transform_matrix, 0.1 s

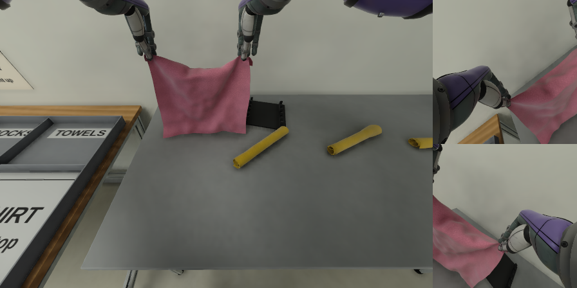R 619 -68 1127, 24 3 -97, 96 11 24, 0, tips 15 37 126, 22 50 126, 4 49 126, -13 47 122. L 620 165 1126, 24 -3 -97, -96 12 -24, 0, tips 14 -39 126, 21 -51 126, 3 -49 126, -13 -47 122. Base. Head 0 46. Camera 187 0 1242, 70 0 -72, 0 -100 0
right matrix: -0.113 0.963 0.244 0.619 0.994 0.110 0.026 -0.068 -0.001 0.245 -0.970 1.127; gripper: 0.000; thumb: 0.015 0.037 0.126; index: 0.022 0.050 0.126; middle: 0.004 0.049 0.126; ring: -0.013 0.047 0.122
left matrix: -0.128 -0.963 0.237 0.620 -0.992 0.124 -0.031 0.165 0.000 -0.239 -0.971 1.126; gripper: 0.000; thumb: 0.014 -0.039 0.126; index: 0.021 -0.051 0.126; middle: 0.003 -0.049 0.126; ring: -0.013 -0.047 0.122
base: 0.000 0.000 0.000
head: 0.000 0.800

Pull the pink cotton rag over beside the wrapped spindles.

right matrix: -0.113 0.960 0.255 0.602 0.994 0.108 0.035 -0.067 0.006 0.257 -0.966 1.149; thumb: 0.016 0.051 0.122; index: 0.020 0.042 0.123; middle: 0.004 0.046 0.125
left matrix: -0.133 -0.960 0.247 0.603 -0.991 0.129 -0.033 0.167 0.000 -0.249 -0.968 1.149; thumb: 0.016 -0.053 0.121; index: 0.020 -0.042 0.123; middle: 0.004 -0.045 0.124; ring: -0.013 -0.048 0.122
head: 0.000 0.798
